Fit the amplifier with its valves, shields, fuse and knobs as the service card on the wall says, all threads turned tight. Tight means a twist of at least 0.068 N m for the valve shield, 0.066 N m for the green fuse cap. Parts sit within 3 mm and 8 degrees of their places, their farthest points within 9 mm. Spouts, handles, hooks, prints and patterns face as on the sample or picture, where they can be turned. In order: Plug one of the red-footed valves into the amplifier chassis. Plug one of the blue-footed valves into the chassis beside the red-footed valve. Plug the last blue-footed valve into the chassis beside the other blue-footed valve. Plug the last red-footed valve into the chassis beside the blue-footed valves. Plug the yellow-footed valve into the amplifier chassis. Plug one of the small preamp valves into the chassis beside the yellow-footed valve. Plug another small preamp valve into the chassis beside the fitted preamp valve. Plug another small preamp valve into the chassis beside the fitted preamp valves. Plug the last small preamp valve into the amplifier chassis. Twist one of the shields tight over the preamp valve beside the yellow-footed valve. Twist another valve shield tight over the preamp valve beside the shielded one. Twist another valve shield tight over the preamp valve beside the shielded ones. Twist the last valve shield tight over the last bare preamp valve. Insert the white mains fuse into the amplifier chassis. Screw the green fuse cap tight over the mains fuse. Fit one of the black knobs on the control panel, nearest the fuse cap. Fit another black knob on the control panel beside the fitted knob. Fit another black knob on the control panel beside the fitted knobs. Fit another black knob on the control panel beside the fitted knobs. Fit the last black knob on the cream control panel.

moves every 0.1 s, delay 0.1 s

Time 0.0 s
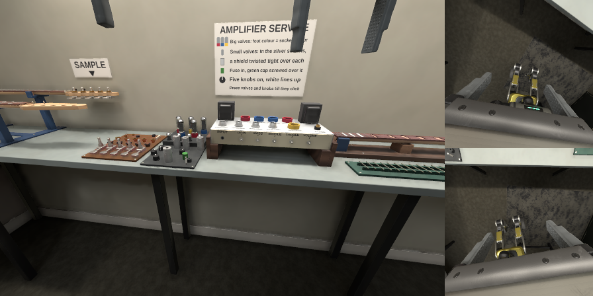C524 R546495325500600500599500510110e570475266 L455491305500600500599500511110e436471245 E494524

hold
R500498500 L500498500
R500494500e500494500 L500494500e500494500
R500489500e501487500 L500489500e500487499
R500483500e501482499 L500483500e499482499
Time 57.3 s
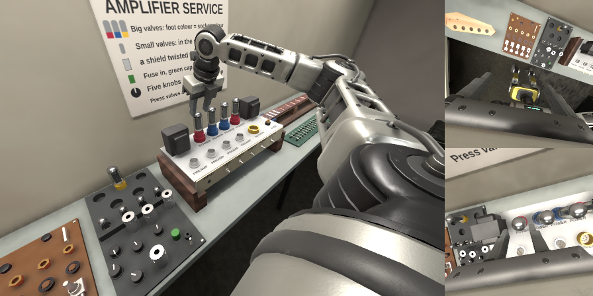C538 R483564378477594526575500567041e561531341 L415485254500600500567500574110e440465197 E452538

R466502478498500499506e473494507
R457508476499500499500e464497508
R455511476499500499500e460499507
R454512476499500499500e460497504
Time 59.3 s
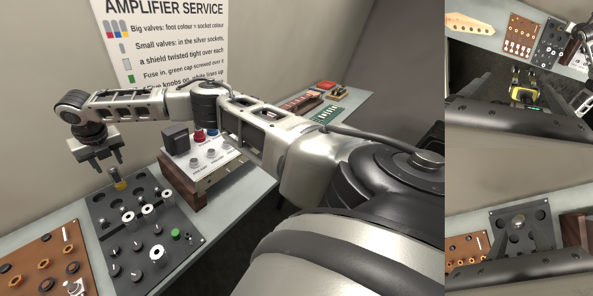C538 R416594345483597519574500568047e498539333 L415485254500600500567500574110e440465197 E452538

R499509502
R497518504500501500500
R495525505
R494527505
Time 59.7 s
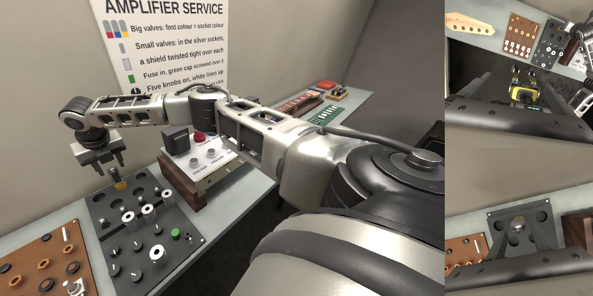C538 R415601346483597519574500567047e496543331 L415485254500600500567500574110e440465197 E452538

R496524504
R497518503
R498511502
R499506502
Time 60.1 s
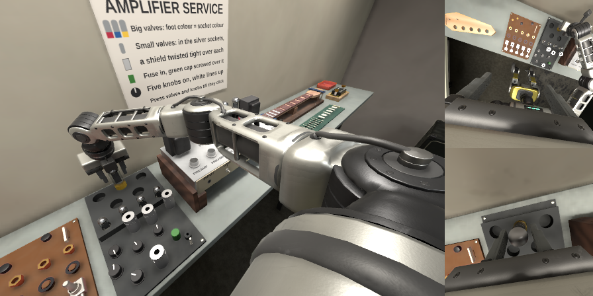C538 R413610348483597519574500567047e494547329 L415485254500600500567500574110e440465197 E452538

hold
hold
R500500499500500501460
R500500500500500501460
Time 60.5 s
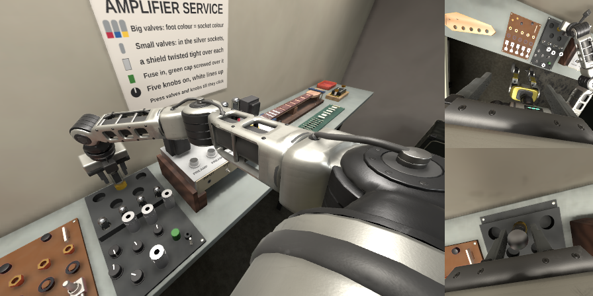C538 R413610348482597519574500567041e494547329 L415485254500600500567500574110e440465197 E452538

R500500500500500500460
hold
hold
hold
R500491500
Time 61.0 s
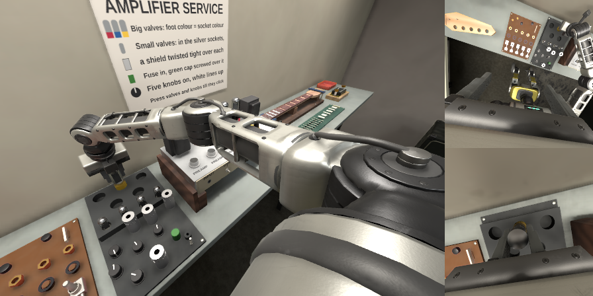C538 R413610348482597519574500567032e494547329 L415485254500600500567500574110e440465197 E452538

R500481500
R502472500e502484505
R507468500e507482508
R521468498e523482517
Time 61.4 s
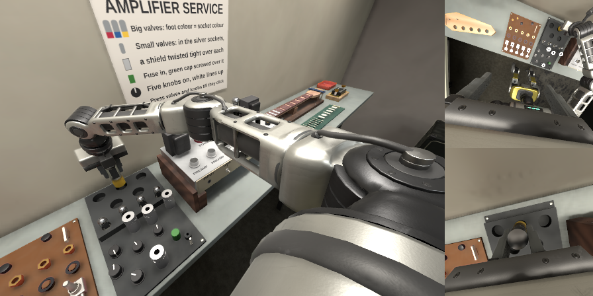C538 R414602348482596519574500567032e496542331 L415485255500600500567500574110e440465196 E452538

R536471495
R547475494
R550478494
R551481494
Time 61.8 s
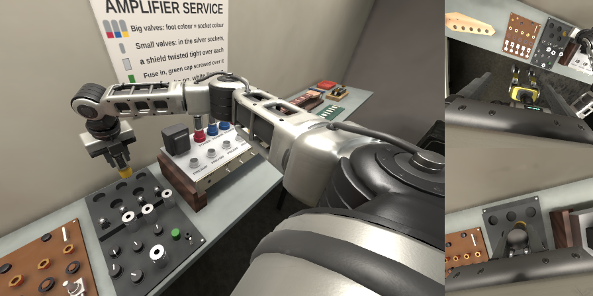C538 R432588345482596519574501567032e514536341 L415485254500600500567500574110e440465197 E452538

R551481494
R551481495e548490508
R551482497
R550482504
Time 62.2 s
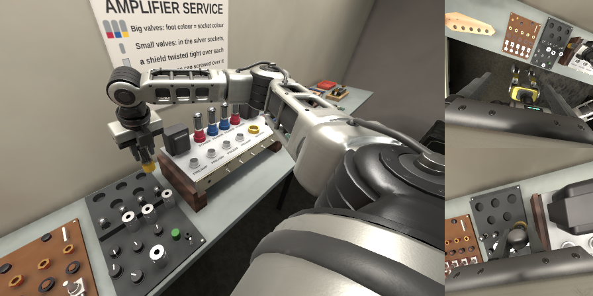C538 R452581343482596519574501567032e535533344 L415485254500600500567500574110e440465197 E452538

R548481513
R545482523
R542484530
R541489533
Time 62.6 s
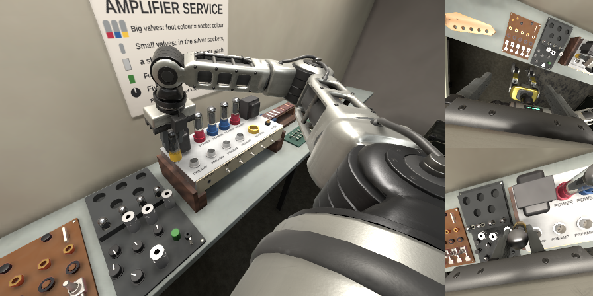C538 R472573350482596519574501567032e555532342 L415485254500600500567500574110e440465197 E452538

R542493534
R543495533
R543496533
R543497532
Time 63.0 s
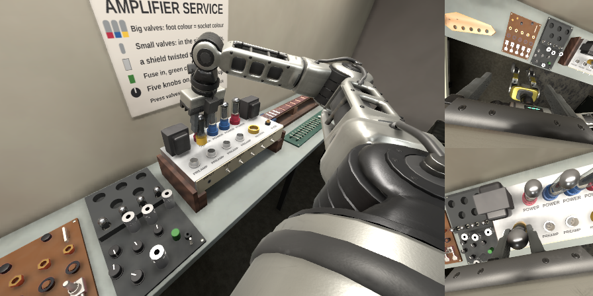C538 R490570365482597519574501567032e570533337 L415485254500600500567500574110e440465197 E452538

R543497532
R543498532
R543498533
R543498533
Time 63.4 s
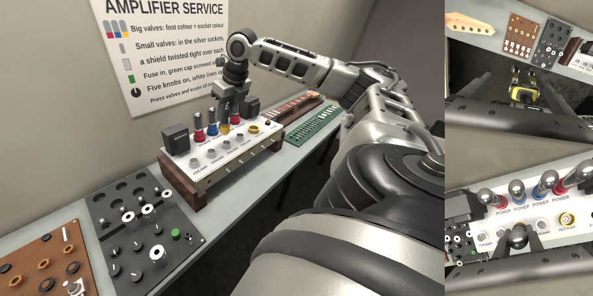C538 R509569379482597519574501567032e580534332 L415485254500600500567500574110e440465197 E452538

R543499532
R542502531
R540506529
R528510520
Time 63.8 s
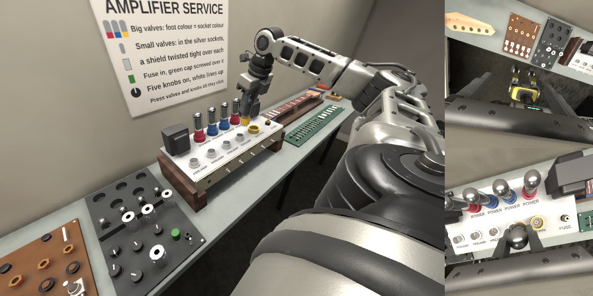C538 R528569393482597519574501567032e583534329 L415485254500600500567500574110e440465197 E452538

R516512511
R506508505501500499500
hold
hold
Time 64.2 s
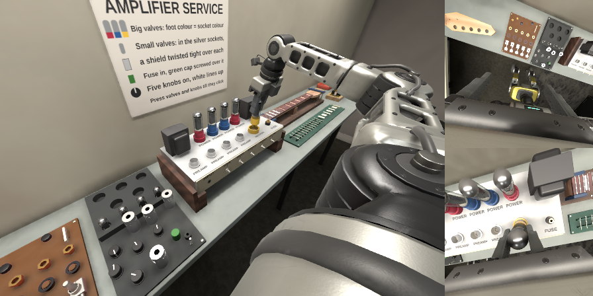C538 R534573397483597519574500567032e584534328 L415485254500600500567500574110e440465197 E452538

hold
hold
hold
R499500499
hold
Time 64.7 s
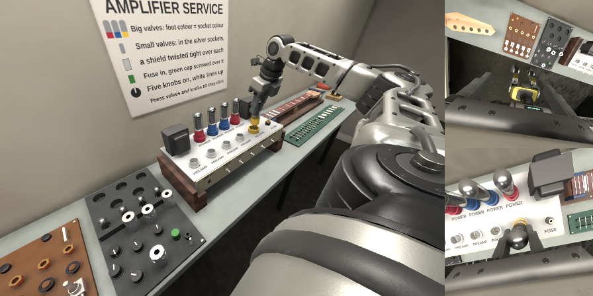C538 R534573397483597519574500567032e584534328 L415485254500600500567500574110e440465197 E452538

R500500500
hold
hold
R500504500
R500509500500500501500
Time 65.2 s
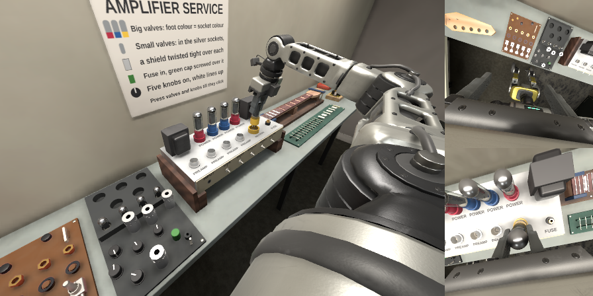C538 R534574397483597519574500567032e584534328 L415485254500600500567500574110e440465197 E452538

R500512500
R500512500
R500512500
R500513501
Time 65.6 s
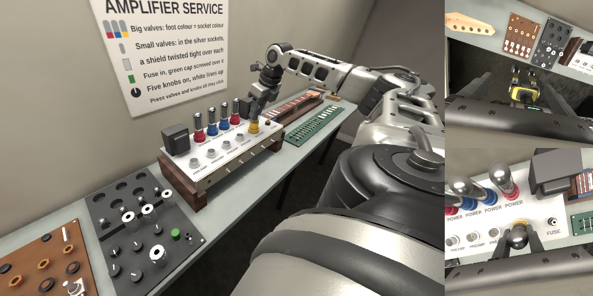C538 R534579397482596520574500567032e585535328 L415485254500600500567500574110e440465197 E452538

R499514501
R499519502
R499520502
hold
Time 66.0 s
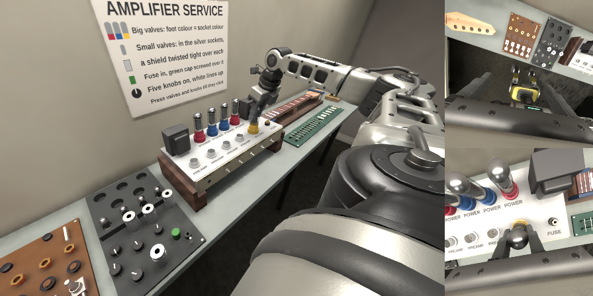C537 R534580398482596520574500567032e585535329 L415485254500600501567499574110e440465198 E452538

hold
hold
R499511501
R500505500
R500501500
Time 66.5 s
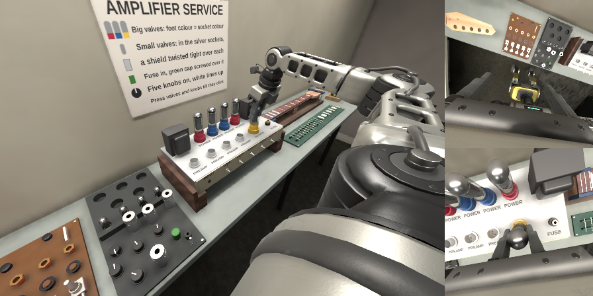C538 R534579398482596520574500567032e585535328 L415485254500600500567500574110e440465197 E452538

R500498500
hold
hold
R500498499500500500510
hold
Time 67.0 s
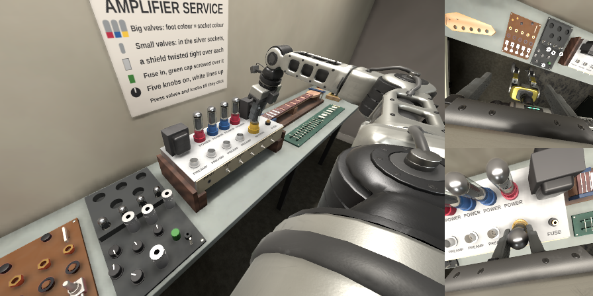C538 R534579397482596520574500567038e585535327 L415485254500600500567500574110e440465197 E452538

hold
R500500500
hold
hold
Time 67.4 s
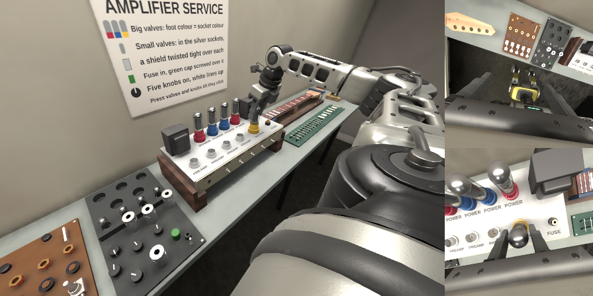C538 R534579397482596520574500567042e585535328 L415485254500600500567500574110e440465197 E452538

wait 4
R501501500
hold
hold
hold
R501492499
R503482497
R505471494
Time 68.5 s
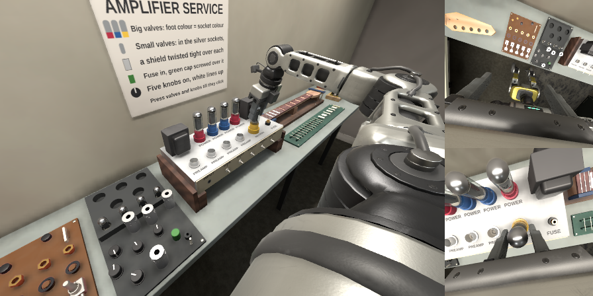C538 R534577397482596520574500567042e586534327 L415485254500600500567500574110e440465197 E452538

R506465492
R503470491499500499500
R497480490
R482493483498500498500
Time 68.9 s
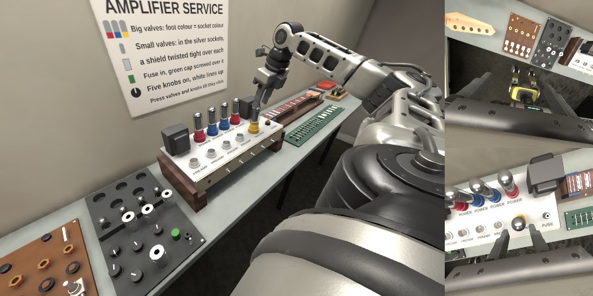C538 R536564393482597519574500567042e586534327 L415485254500600500567500574110e440465197 E452538

R469505475498500498495
R462513471497500498500
R460515470497500498500
R459516470497500498500
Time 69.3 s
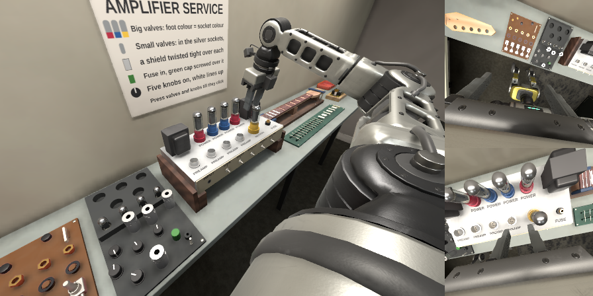C538 R523566383485598516574500567037e583534330 L415485254500600500567500574110e440465197 E452538

R459516470497500498500
R459516470497499498500
R460516470498499498500e477501514
R460516470498500498500e474500514 Le500498498
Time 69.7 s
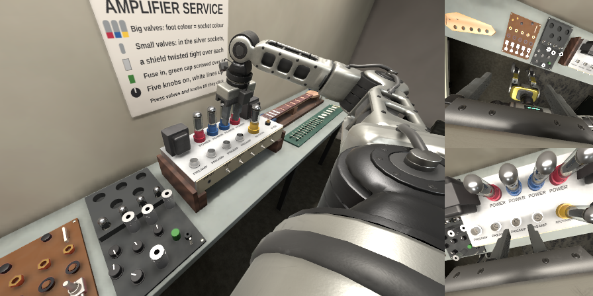C538 R505573370489599512574500567037e574535335 L415485255500600500567500574110e440465196 E452538

R459516470497500498500e470502515
R459516470497500498500e467503515
R460516470497500498500
R460516470498500498500
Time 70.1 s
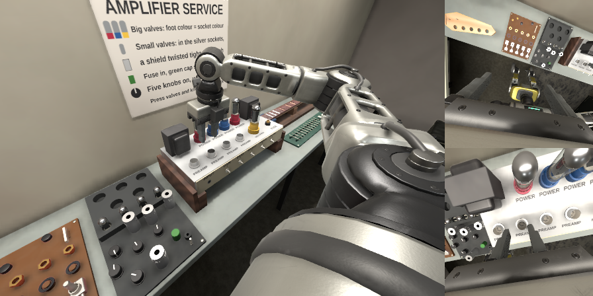C538 R487580356492599509574500567037e560536341 L415485254500600500567500574110e440465197 E452538

R460517470498500498500
R461519471497500498500
R462521472497500498500
R462526475497499498500
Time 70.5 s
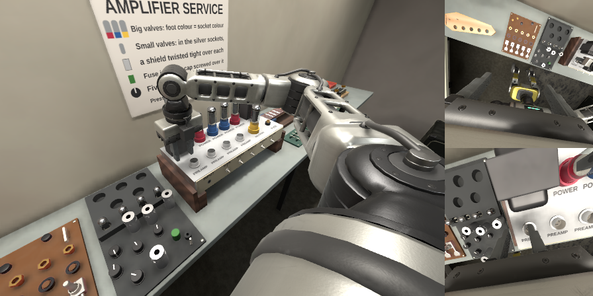C538 R470588344496600505574500567037e542540344 L415485254500600500567500574110e440465197 E452538

R463530480498499498500e458511498
R465533490498500499500e463510496
R468533499498500499500
R478529503498500499500
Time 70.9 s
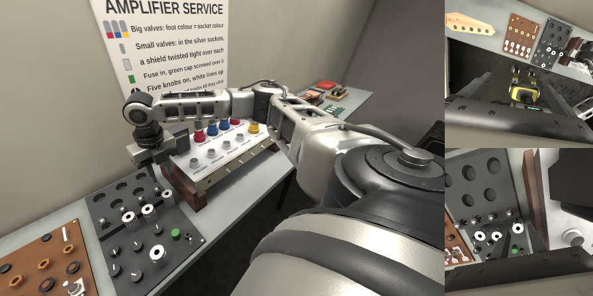C538 R454601337499600502574500567037e525545343 L415485254500600500567500574110e440465197 E452538

R489521503
R497510502
R500502501500500500500
R500500501
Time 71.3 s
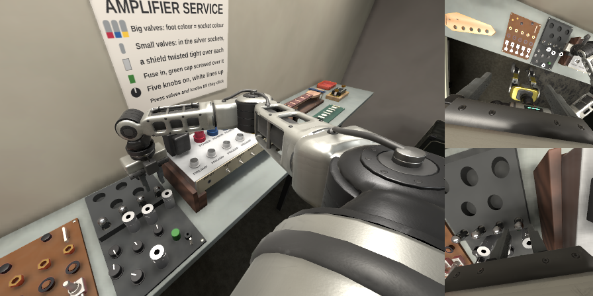C538 R449609338500600500574500567037e521548342 L415485254500600500567500574110e440465197 E452538

hold
R500501500
R500506500
R500512500
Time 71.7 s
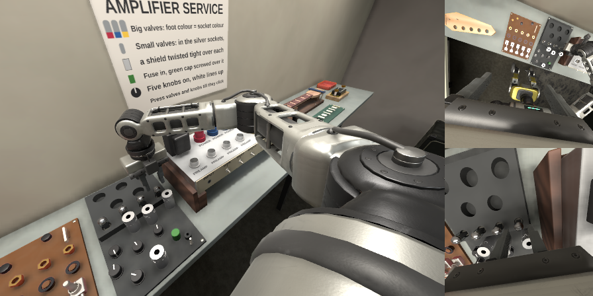C538 R449609338500600500574500567037e521548341 L415485254500600500567500574110e440465197 E452538

R500517500500499501500
R499519500
R500517500500500500500
R500512500
